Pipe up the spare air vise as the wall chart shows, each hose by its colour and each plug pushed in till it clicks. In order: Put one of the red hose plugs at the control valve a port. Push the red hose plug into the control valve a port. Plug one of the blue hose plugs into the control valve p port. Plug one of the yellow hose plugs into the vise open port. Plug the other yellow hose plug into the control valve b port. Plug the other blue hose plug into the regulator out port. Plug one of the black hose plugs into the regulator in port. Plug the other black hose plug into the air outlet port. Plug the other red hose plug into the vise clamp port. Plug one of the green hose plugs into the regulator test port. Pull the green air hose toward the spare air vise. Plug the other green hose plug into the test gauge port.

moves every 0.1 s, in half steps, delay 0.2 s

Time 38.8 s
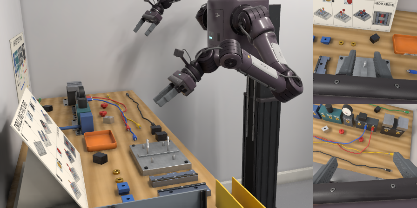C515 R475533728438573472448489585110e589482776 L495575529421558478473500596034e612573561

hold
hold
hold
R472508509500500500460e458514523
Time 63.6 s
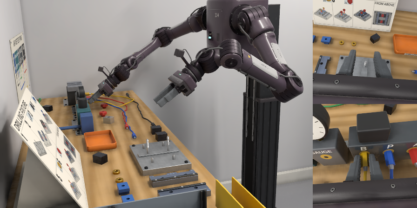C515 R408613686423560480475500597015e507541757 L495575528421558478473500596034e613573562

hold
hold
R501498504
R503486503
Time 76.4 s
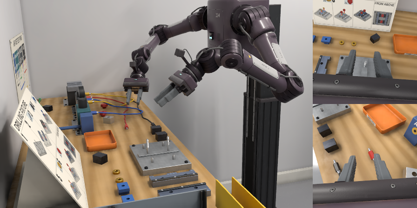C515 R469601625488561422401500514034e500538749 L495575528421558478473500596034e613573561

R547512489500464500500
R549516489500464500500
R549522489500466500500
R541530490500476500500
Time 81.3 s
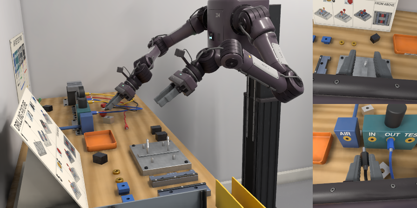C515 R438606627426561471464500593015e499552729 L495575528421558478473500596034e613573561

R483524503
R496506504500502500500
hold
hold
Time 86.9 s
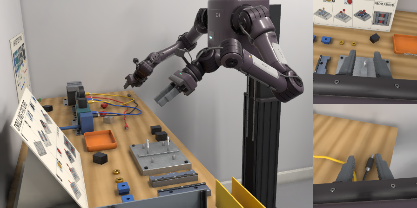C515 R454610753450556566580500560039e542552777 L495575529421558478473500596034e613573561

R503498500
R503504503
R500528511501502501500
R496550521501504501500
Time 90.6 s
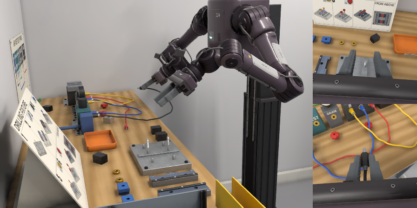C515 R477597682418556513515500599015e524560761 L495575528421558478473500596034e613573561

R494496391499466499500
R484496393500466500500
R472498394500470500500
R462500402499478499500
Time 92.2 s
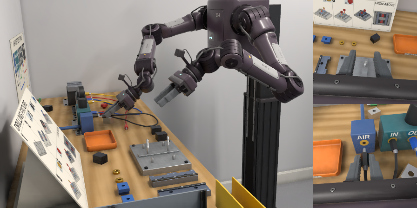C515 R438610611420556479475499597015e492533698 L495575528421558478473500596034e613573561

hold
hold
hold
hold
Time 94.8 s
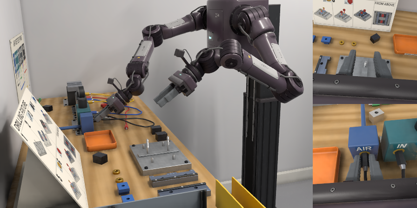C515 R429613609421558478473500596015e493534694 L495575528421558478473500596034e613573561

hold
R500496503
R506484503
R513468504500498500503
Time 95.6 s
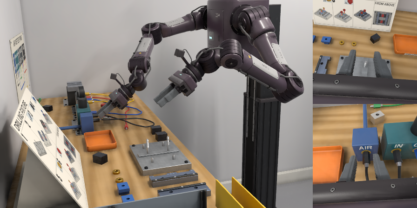C515 R433607609423559476470500595031e491531698 L495575528421558478473500596034e613573561

R533490504507464487500
R533494504507464487500
R534498505510464487500
R534498505510466487500
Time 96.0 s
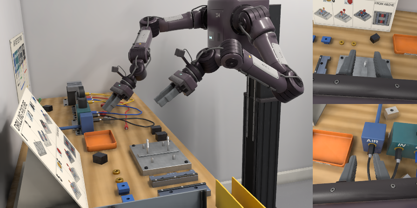C515 R440603610437567461447500585031e489523708 L495575528421558478473500596034e613573561

R535500507511466489500
R534504508511464489500
R534508508510464490500
R534510508511466491500
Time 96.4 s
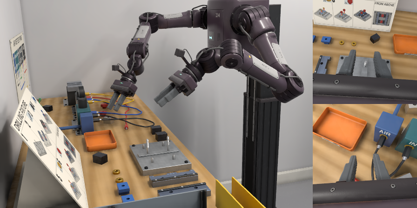C515 R448603611455576453427499568031e488519713 L495575528421558478473500596034e613573561

R534514508513466493500
R531518508513466493500
R527528507511470494500
R520532505510476496500
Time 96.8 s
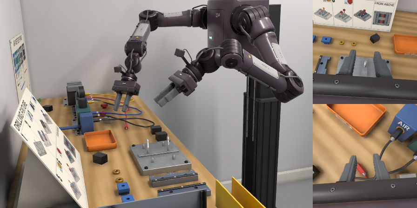C515 R455605612474583450411500546031e488516714 L495575528421558478473500596034e613573561

R511522505
hold
R503498503500500500500
hold
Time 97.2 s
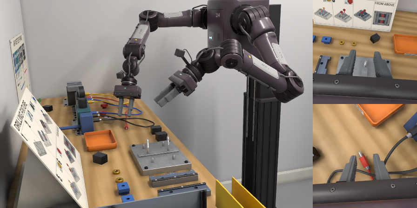C515 R459611613485587453405500530031e488517711 L495575528421558478473500596034e613573561

R501500499500502500511
R497506486500510500500
R495516476500518500500
R500534492499518501500
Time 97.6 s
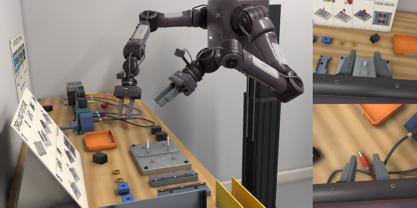C515 R459612612484587453405500532031e488517710 L495575528421558478473500596034e613573561

R507548513499514501500
R510546524
R509536520
R506520511
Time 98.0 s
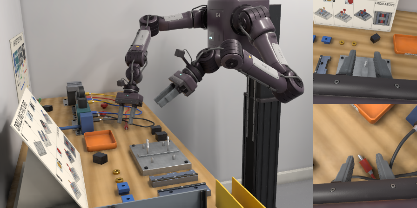C515 R459620611479587455409500542042e489522707 L495575528421558478473500596034e613573561

hold
hold
R503498503500500500460
R501498504500500500460
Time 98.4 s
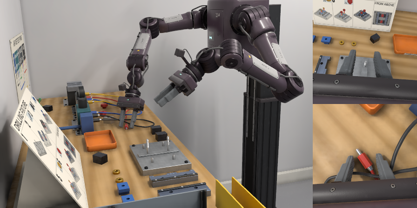C515 R460624613479587455409500542042e489525708 L495575528421558478473500596034e613573561

R501498504500500500460
hold
R501498501500500500470
hold
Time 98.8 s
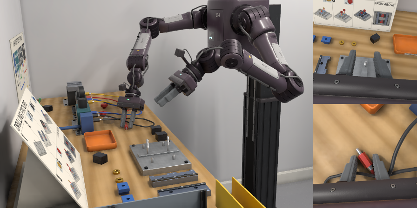C515 R460624613479587455409500542023e489525708 L495575528421558478473500596034e613573561

hold
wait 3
R504466501e497478500
R508432500e496456513
R521408498e496446513
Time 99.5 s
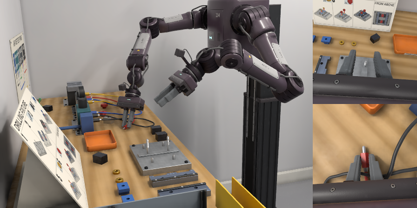C515 R460624613479587455409500542015e489525708 L495575528421558478473500596034e613573561

R541406495
R568430491
R592460489
R603482503
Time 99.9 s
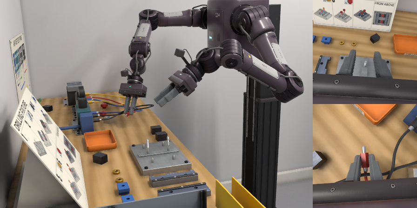C515 R465607612479587455409500542015e488514711 L495575528421558478473500596034e613573561

R602490521
R594492547
R583492570e502488544
R562492588
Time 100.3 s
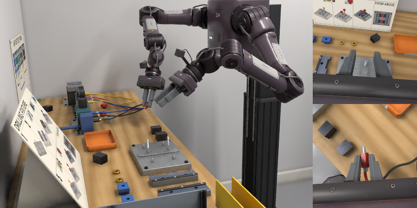C515 R486601612478587455409500542015e488512712 L495575528421558478473499596034e613573561

R542494600
R519496607
R497496612
R485496611
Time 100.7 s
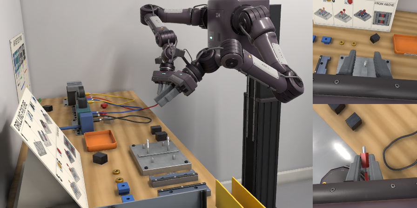C515 R500599630478586455409500542015e489510727 L495575528421558478473500596034e613573561

R476496608e565496625
R470498605500502500500e578500618
R466498604500504500500e586508606
R465498605500508500500e599522599
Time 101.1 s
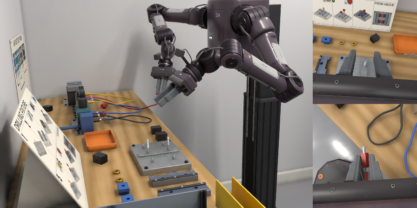C515 R497599654479587455409500542015e500509754 L495575529421558478473500596034e613573561

R463496607500514500500e603530586
R462496608500516500500
R462498605500518500500
R462498605501518499500
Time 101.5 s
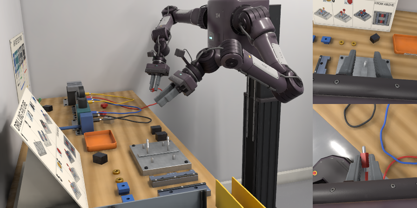C515 R489598677476586456412500548015e522514777 L495575529421558478473500596034e612573561

R462496605503518500500
R462496605501520501500
R465496605500522500500
R466496607500522500500
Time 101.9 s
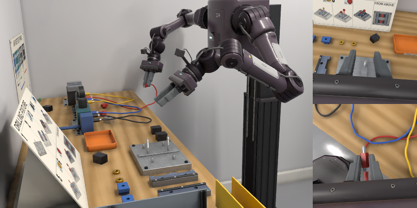C515 R480597700471586459419501559015e543519787 L495575529421558478473500596034e612573561

R463496607501520501500e544512504
R458496604501520501500e525516500
R452498598501522499500
R442498594501522499500
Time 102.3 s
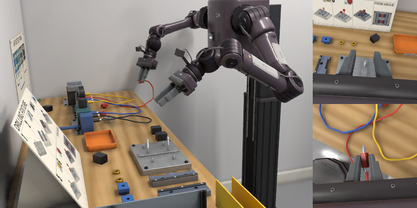C515 R471597723464586464430500571015e557522789 L495575529421558478473500596034e612573561

R435498587500522500500
R423498576501522501500
R413498563501520501500
R403500545501520501500
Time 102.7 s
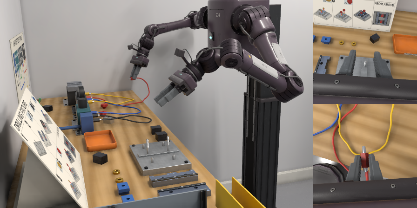C515 R459597744460587470442501582015e556521789 L495575529421558478473500596034e612573561

R397502528501520501500
R394504511501520501500
R393508502501520501500e399476455
R395516496501518501500
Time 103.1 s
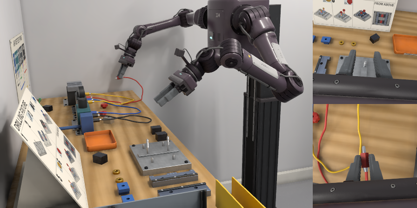C515 R437597755456587477455501590015e539517786 L495575529421558478473500596034e612573561

R397526494501516501500
R409542493501516501500
R421550490501512501500
R443552489501508501500
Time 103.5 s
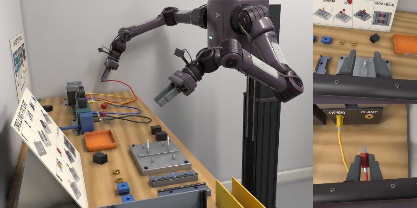C515 R414601755453587484468501595015e517514774 L495575529421558478473500596034e613573561

R465546491
R486526495
R500508497
hold
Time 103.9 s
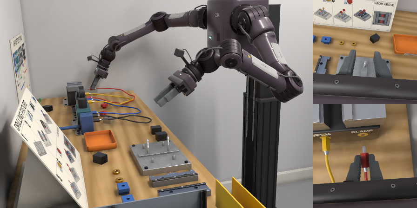C515 R400612753452587487474500597015e503521760 L495575529421558478473500596034e613573561

hold
hold
hold
hold
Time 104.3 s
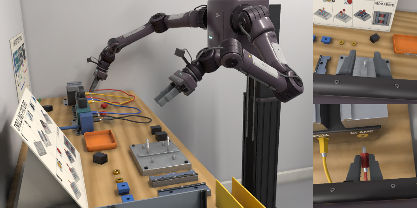C515 R399614753452587487474500597015e503522759 L495575529421558478473500596034e613573561

R503498497
hold
hold
hold
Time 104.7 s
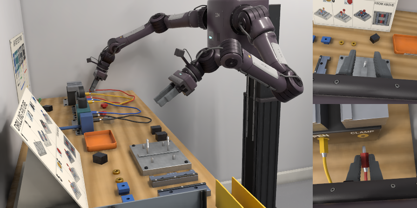C515 R399614753452587487474500597015e503522759 L495575529421558478473500596034e613573561

R489496497499500499500
R477494495500502497500
R473494493
R476496493
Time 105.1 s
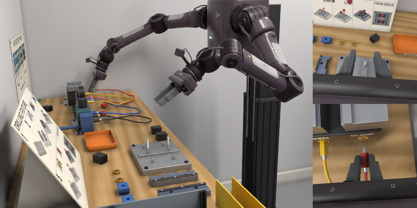C515 R397613752452587487474501597015e502522757 L495575529421558478473500596034e613573561

R479496493
R476496493
R470498496e475536431
R467494493e479540430
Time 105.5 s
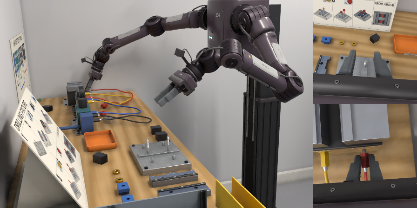C515 R392613751454588487475501597015e497525748 L496575529421558478473500596034e613573561

R469494492501502504500e488536441
R480496497503502503500e494518469
R496498504500502506500e506482528
R511498505500500508500e524462576
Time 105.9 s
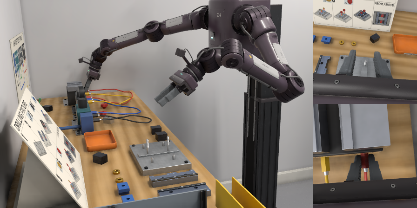C515 R391613750457589488475501597014e493532736 L496575529421558478473500596034e612573561

R516496504
hold
R511494500499500501500
hold
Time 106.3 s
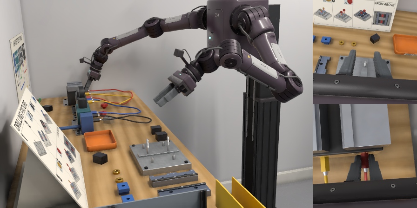C515 R391613750454588488475500597014e495527745 L495575529421558478473500596034e612573561

hold
R513494501499500499514
R513494501
hold
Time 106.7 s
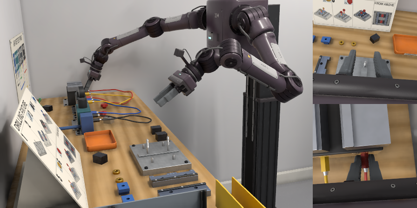C515 R391613750453587488475500597014e496526747 L495575529421558478473500596034e613573561

hold
hold
hold
hold
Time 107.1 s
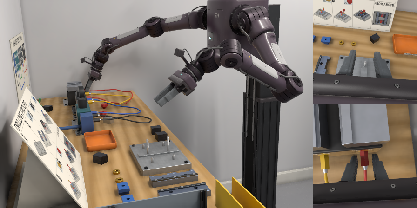C515 R392613751453588488476501597028e496526748 L495575529421558478473500596034e613573561

R506488500
R514468503501498501506
R524450507
R534444508
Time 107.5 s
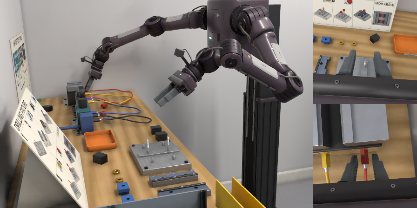C515 R393611751454588488475501597033e497525748 L495575529421558478473500596034e613573561

R541436509
R547428512
R551424513
R554424513
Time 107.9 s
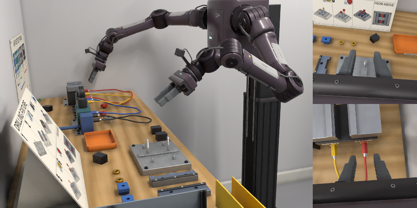C515 R400598753453587488475500597034e504517761 L495575529421558478473500596034e613573561

R557424513
R558426515
R555432515
R550438512
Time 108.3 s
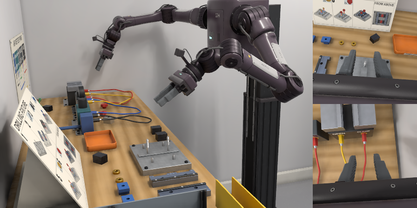C515 R411582756453587488475500597034e516511773 L495575529421558478473500596034e613573561

R533462507
R511486503
hold
hold
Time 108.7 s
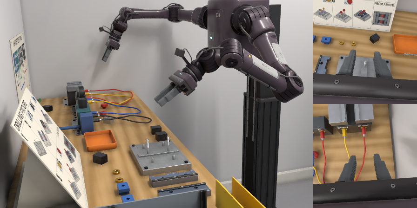C515 R420572758453587488475500597034e526510779 L496575529421558478473500596034e612573561

R503498500
B504498505
B513493515
B524488527
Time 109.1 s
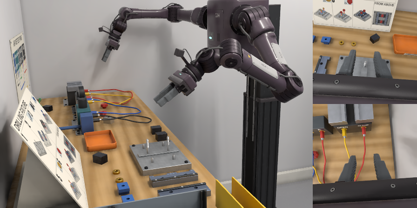C515 R419572758453588488475500597034e525510779 L495575529421558478473500596034e612573561

B534483537
B541479545
B547477551
B549477555
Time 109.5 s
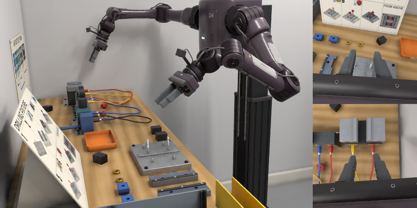C515 R399572744454587483466500594034e506510775 L496575522424558471464500593034e610573564

B549477555
B546478552
B541480546
B534483538
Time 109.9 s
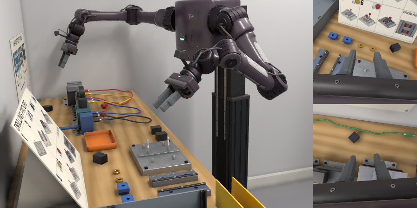C515 R364572714458588476451500587034e467510763 L496575512430558459449500586034e603573572

B525487528
B514493516
hold
hold
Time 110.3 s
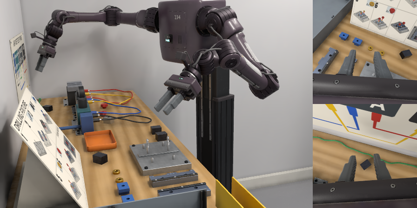C515 R345572692461588472442500581034e439510750 L498575504434558452441500580034e597573577

hold
hold
hold
hold
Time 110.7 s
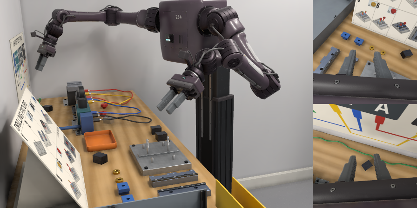C515 R347571692460587472442500581034e438510749 L500575505434557451440500580034e597573577

hold
hold
R515488473499498501506
R523486442497494503500
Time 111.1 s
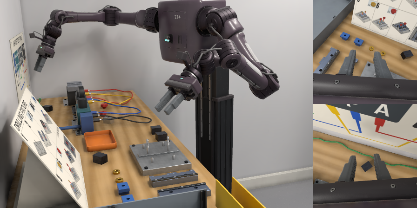C515 R346572692461588472442500581034e437510749 L498575504434558451440500580034e597573576

R529498416496486507500
R531514402493478510500
R534524396489472511500
R535528398487468513500
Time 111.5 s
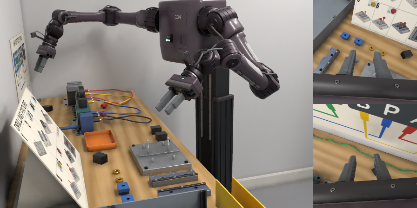C515 R350572678460585467436500577036e437510748 L499575504434558451440500580034e597573576

R534532402485468513500
R531534405483468512500
R528536405483466512500e481504473
R527540406483466512500
